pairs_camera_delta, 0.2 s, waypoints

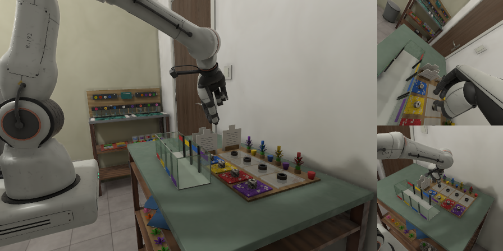R 97 -27 800, 29 93 22, -2 -23 97, 15, tips 21 49 177, 34 85 178, 9 85 178, -14 57 94, -30 55 85. Base. Camera 353, -4 -98 -19

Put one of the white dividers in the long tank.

position x=+1 y=+0 z=+54 rotation rx=+0.0 ry=-6.1 rz=-3.0 grip=+1 thumb thumb_x=+0 thumb_y=+0 thumb_z=+0 index index_x=+0 index_y=+0 index_z=+0 middle middle_x=+0 middle_y=+0 middle_z=+0 ring ring_x=+0 ring_y=+0 ring_z=+0 little little_x=+1 little_y=+0 little_z=+0
